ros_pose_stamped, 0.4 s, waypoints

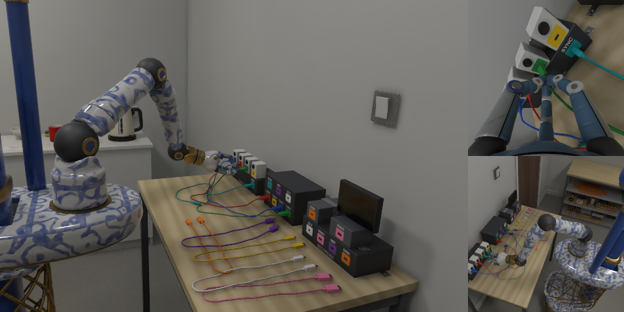R 639 269 86, 93 -2 -36, -36 0 -93, 0, tips 0 -5 146, 5 4 147, -8 6 148. Base. Camera 59 -1051 547, 38 88 -27, 92 -39 4
pose: {position: {x: 0.6388, y: 0.2689, z: 0.0860}, orientation: {x: -0.579, y: 0.587, z: -0.405, w: 0.395}}
gripper: {position: 0.0000}
thumb: {thumb_x: 0.0000, thumb_y: -0.0055, thumb_z: 0.1459}
index: {index_x: 0.0055, index_y: 0.0041, index_z: 0.1467}
middle: {middle_x: -0.0080, middle_y: 0.0062, middle_z: 0.1482}
base: {forward: 0.0000, left: 0.0000, turn_left: 0.000}

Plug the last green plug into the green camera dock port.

pose: {position: {x: 0.6488, y: 0.2679, z: 0.0878}, orientation: {x: -0.568, y: 0.572, z: -0.422, w: 0.415}}
thumb: {thumb_x: 0.0000, thumb_y: 0.0043, thumb_z: 0.1408}
index: {index_x: -0.0083, index_y: -0.0049, index_z: 0.1377}
middle: {middle_x: 0.0100, middle_y: -0.0059, middle_z: 0.1372}
base: {forward: -0.0001, left: 0.0000, turn_left: 0.000}
